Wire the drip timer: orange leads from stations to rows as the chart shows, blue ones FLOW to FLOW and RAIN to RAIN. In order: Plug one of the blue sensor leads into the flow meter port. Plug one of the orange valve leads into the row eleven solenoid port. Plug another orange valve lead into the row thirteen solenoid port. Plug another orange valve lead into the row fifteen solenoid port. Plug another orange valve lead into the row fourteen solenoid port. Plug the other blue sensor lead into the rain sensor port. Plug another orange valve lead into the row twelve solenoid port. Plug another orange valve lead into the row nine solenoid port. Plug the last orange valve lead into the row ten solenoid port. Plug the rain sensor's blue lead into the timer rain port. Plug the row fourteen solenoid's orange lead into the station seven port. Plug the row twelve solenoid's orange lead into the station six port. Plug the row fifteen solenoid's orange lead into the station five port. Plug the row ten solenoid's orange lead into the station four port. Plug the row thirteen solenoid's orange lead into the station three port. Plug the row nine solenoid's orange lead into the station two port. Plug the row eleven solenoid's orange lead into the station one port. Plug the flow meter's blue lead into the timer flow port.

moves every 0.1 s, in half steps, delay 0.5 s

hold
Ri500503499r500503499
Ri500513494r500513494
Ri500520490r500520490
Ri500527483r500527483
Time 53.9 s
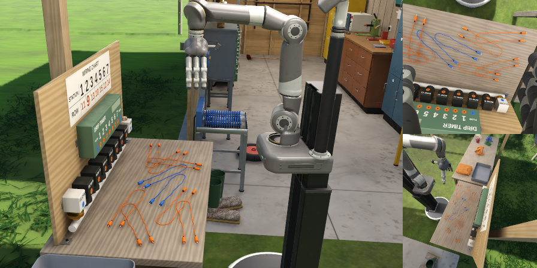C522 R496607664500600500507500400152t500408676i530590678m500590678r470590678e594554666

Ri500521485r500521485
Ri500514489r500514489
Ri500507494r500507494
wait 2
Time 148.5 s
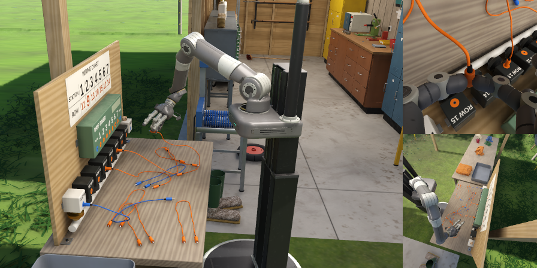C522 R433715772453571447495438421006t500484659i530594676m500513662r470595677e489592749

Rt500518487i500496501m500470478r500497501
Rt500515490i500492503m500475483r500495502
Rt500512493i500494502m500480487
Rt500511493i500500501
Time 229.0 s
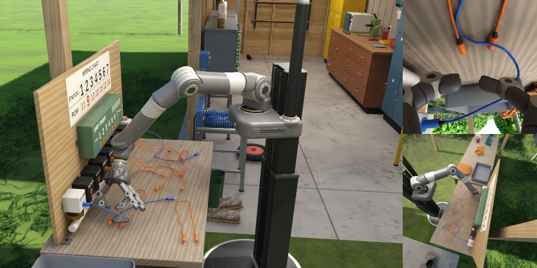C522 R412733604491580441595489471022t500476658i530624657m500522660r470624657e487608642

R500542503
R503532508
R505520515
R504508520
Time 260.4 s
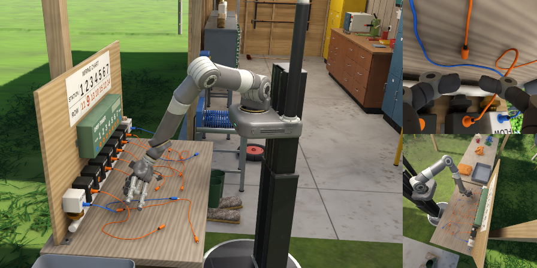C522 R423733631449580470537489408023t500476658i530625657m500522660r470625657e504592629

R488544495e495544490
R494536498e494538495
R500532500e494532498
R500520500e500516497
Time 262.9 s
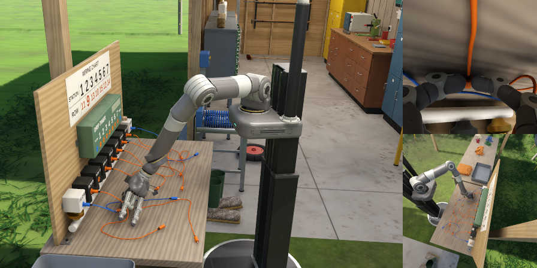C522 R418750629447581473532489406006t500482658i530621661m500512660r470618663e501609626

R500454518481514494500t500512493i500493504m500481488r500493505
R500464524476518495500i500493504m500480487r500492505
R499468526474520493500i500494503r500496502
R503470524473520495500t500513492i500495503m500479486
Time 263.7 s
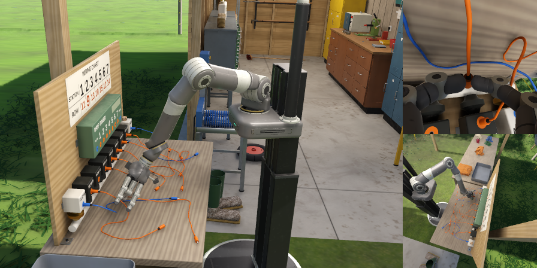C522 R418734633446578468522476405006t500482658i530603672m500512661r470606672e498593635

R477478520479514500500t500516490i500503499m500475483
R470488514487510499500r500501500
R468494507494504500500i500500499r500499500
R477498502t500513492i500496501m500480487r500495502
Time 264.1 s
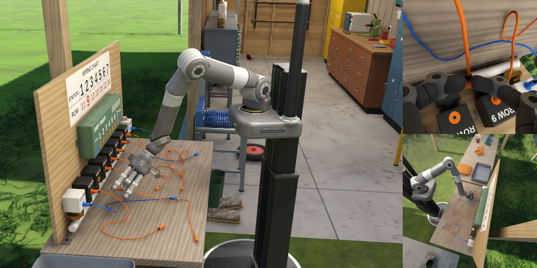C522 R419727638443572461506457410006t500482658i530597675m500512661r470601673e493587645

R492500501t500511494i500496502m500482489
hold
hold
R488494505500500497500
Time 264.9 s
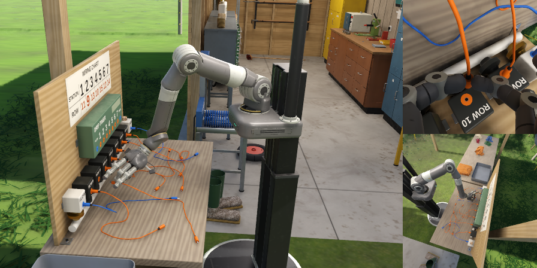C522 R412722642438566457496443418006t500482658i530595676m500512661r470594676e488585655

R472496505
R485500503
hold
hold
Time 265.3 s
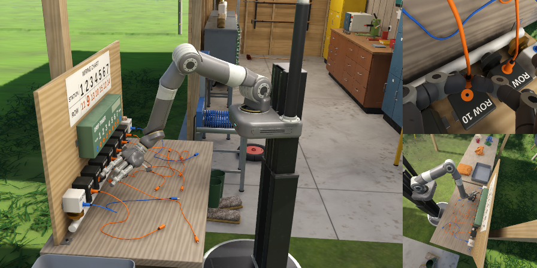C522 R406721644440567457493442418006t500482658i530594677m500512661r470594676e486584657

hold
hold
R496500499
R493498499
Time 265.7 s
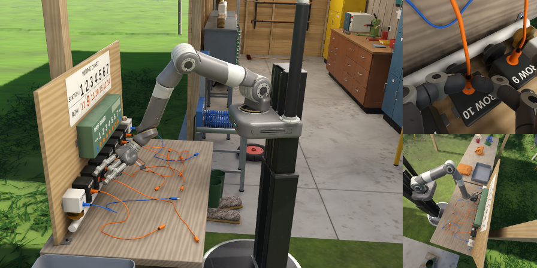C522 R401720645441568458493443418006t500482658i530594677m500512661r470594676e485585659

R489498501
R487500502
R492500501
R494500500
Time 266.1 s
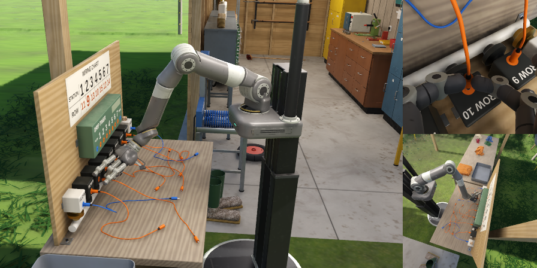C522 R401720645440568458493443418006t500482658i530594677m500512661r470594676e485585659

R494498500499500502500t500513491m500479486r500501500
R493498502t500515490m500476483
R493498502t500518489m500473481
R492498501t500519487m500470478
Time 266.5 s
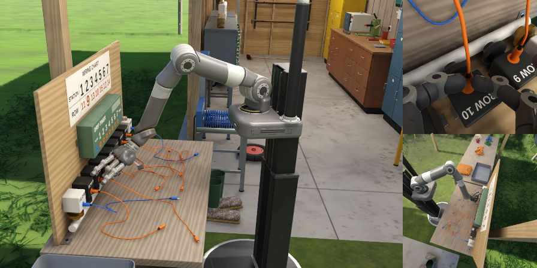C522 R399720644441568457493443418006t500482659i530594677m500512661r470594676e485586659

R489498501t500521485m500468474
Rt500522484m500467473
hold
hold
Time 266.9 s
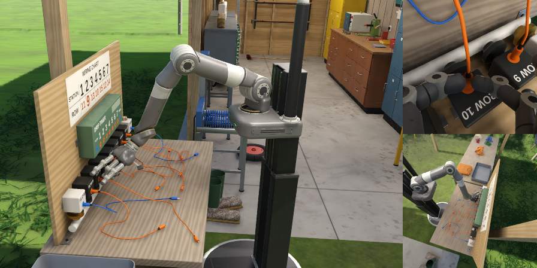C522 R398720644440568457493442419006t500482658i530594677m500512661r470595676e484586660

R494498500t500520486m500469476
R497500500t500510494m500484491
R498500499t500499500m500499500
Rt500498500m500502500
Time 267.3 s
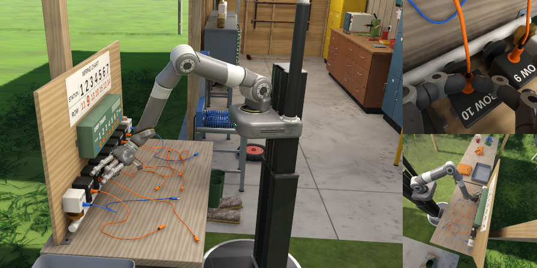C522 R398720644440568457493442419006t500483659i530594677m500512661r470595676e484586660

Rt500497500m500503500
R500500500t500496500m500505500
R508502499500498503500t500496500m500504500
R515504497t500499500i500510495m500504500r500510495
R512508495500500503500t500501500i500517491r500517491
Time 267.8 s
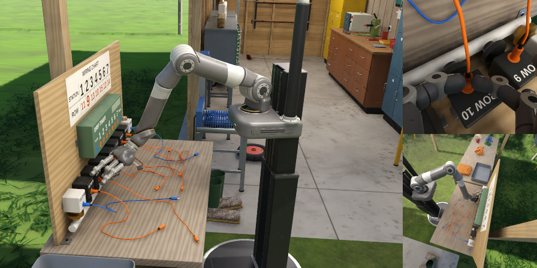C522 R398720644440568457493442419006t500482659i530594677m500511661r470595676e484586660

R507510492500500503500i500517490m500501499r500517490
Rt500502499i500516489r500516489
Ri500514489r500513490
Ri500511491r500510492
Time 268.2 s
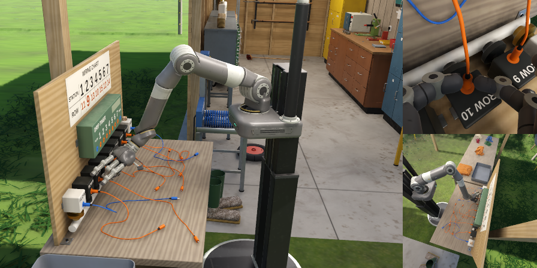C522 R399720644440567457495442418015t500478658i530596676m500516661r470597675e484586659

Rr500506495
Rt500504500i500504497m500496500r500503497
Rt500505500m500495500
Rm500495500r500501499
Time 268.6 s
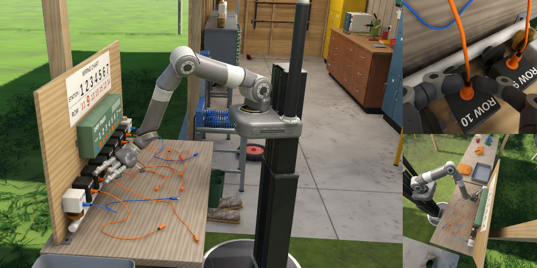C522 R400722643439566457495442418014t500480658i530617663m500517660r470618662e484588658

Rt500499500m500495500
Rm500495500
Rt500503498i500499501m500495497r500499501
Rt500511494i500496504m500486490r500493506
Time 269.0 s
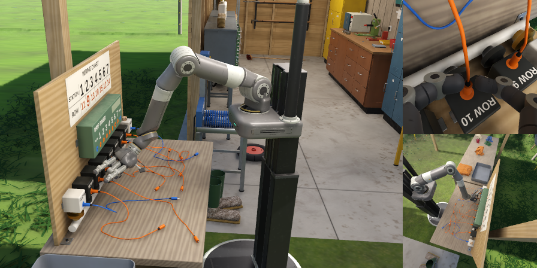C522 R400722643439566457495442418009t500482658i530625656m500514660r470624658e484588658

Rt500513493i500491508m500483488r500493506
Rt500514493i500491507m500481488r500492506
Rt500511494i500492506m500483490r500492506
Rt500510495i500492506m500485491r500492506
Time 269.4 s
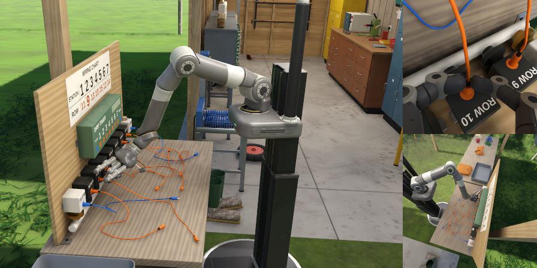C522 R400722643439566457495442418005t500482658i530625657m500510660r470625657e484588658

R493496502i500492505r500492505
R486496504i500492505r500492505
R479494506t500511494i500493504m500483490r500492505
R475494505t500513492i500492504m500480487r500492505
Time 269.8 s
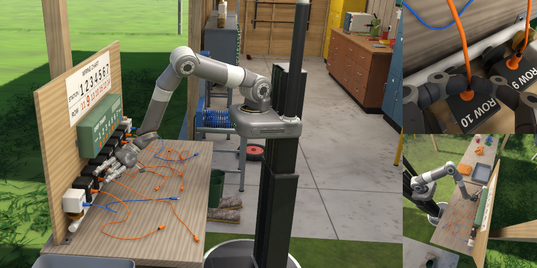C522 R400722643439566457495442418001t500485657i530616664m500509659r470617663e484588658

R469492505t500515491i500493504m500477484r500492505
R472492505t500517490i500494503m500474482r500494503
R472488505t500519489i500495502m500472480
Rt500521487m500469477
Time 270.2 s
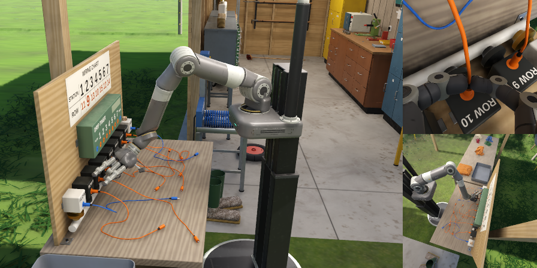C522 R400722643439567457495442418001t500486657i530607671m500509659r470607670e484588658

Ri500497501r500497501
Rr500496501
R475490505t500520487m500470477r500497501
R485494503t500514492i500507497m500479485r500504498
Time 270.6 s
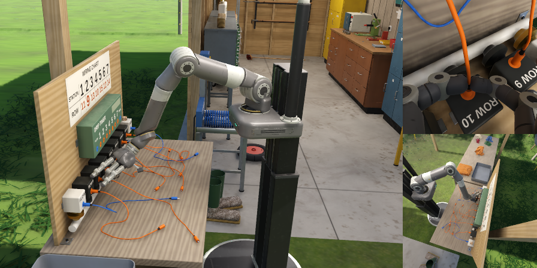C522 R398722643440567457495443418000t500486656i530597675m500509658r470599675e483589659

R497498500500500500500t500501498i500520489m500497496r500518490
R497500500t500491502i500522486m500511501r500522486
R497500500t500490502i500522484m500513502r500517488
Rt500489503m500513503r500511491
Rt500495501i500507494m500506501e502504491
R505494504m500501500
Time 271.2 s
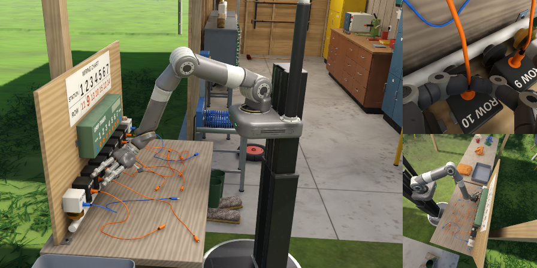C522 R398722643439566457495442419000t500486656i530599674m500509658r470600673e484588659

R508486507t500501500
R511480512t500501500r500501499
R512478516
R521478510
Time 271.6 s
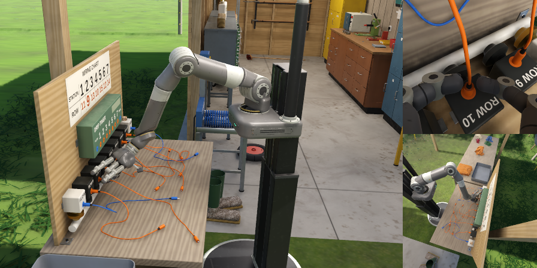C522 R398722643439567457495442418022t500476658i530624658m500522660r470622659e484589659

R531476501
R549466495
R562456496
R571452498
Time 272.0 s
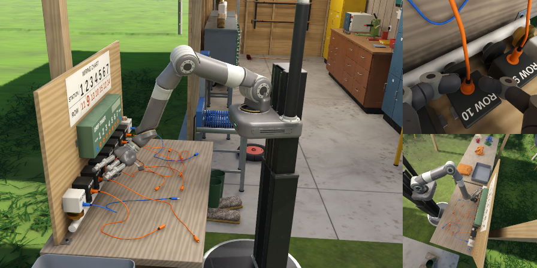C522 R400719645439567457495442418022t500476658i530624657m500522660r470624657e485585659

R571454503503504500500
R567472526514516499500e559452466
R562494551525526495500e565468443
R556508567531534492500
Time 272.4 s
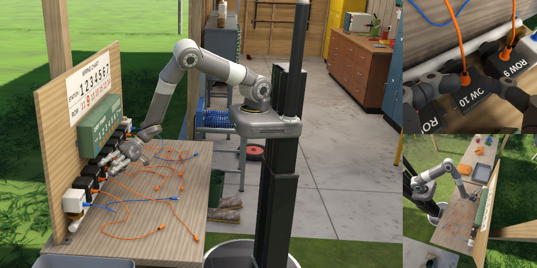C522 R408712645439567457495442418022t500476658i530624657m500522660r470625657e491575659

R551516579533540492500
R549520584532542491500
R549522584529542488500
R550522586527544487500
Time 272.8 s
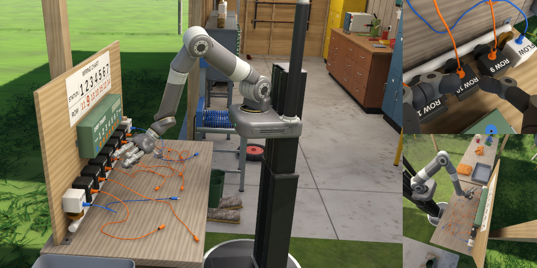C522 R422705648437568463491446416022t500476658i530624657m500522660r470625657e499566656

R549520587526544485500
R549520587523544486500
R546522587517544486500
R545522589515544486500
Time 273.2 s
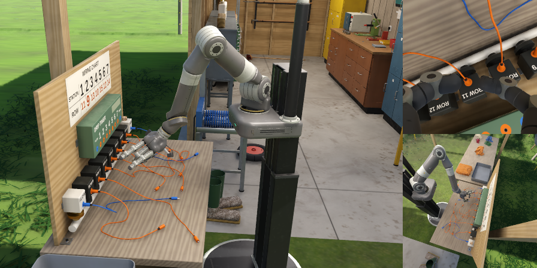C522 R435708667437578501461469413022t500476658i530624657m500522660r470625657e514567638

R546522590513542488500
R546522590510542488500
R547522589508542488500
R546522590505542491500
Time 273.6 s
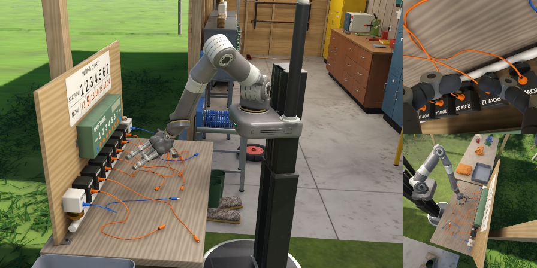C522 R445712685449581529436487424022t500476658i530624657m500522660r470625657e519572630

R548520592504542493500
R549520590502542494500
R547520589500542497500
R548520592500542500500
